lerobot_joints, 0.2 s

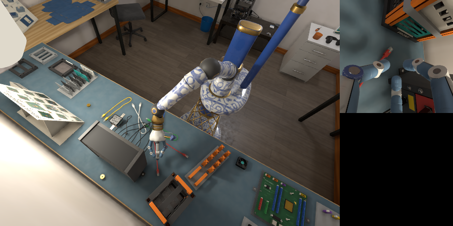R joints 18 50 -17 88 87 51 -61, 688 -166 100, 67 37 -64, 70 -60 39, 26, tips 0 -21 147, 18 11 147, -17 10 147. Torso joints 516. Base. Camera 905 -47 953, -49 -18 -85, -44 89 7
{"j1.pos": 18.0, "j2.pos": 49.7, "j3.pos": -16.8, "j4.pos": 87.8, "j5.pos": 87.3, "j6.pos": 50.6, "j7.pos": -60.6, "grip.pos": 18, "thumb_x.pos": 0.0, "thumb_y.pos": -20.9, "thumb_z.pos": 147.0, "index_x.pos": 18.3, "index_y.pos": 10.7, "index_z.pos": 147.0, "middle_x.pos": -17.5, "middle_y.pos": 10.2, "middle_z.pos": 146.6, "t1.pos": 515.5, "forward.pos": 0.0, "left.pos": 0.0, "turn_left.pos": 0.0}

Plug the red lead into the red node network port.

{"j1.pos": 18.5, "j2.pos": 55.9, "j3.pos": -14.9, "j4.pos": 81.9, "j5.pos": 88.2, "j6.pos": 51.0, "j7.pos": -61.5, "grip.pos": 18, "thumb_x.pos": 0.0, "thumb_y.pos": -21.0, "thumb_z.pos": 147.0, "index_x.pos": 19.0, "index_y.pos": 10.7, "index_z.pos": 146.8, "middle_x.pos": -17.4, "middle_y.pos": 10.4, "middle_z.pos": 146.8, "t1.pos": 515.6, "forward.pos": -0.1, "left.pos": 0.0, "turn_left.pos": 0.0}
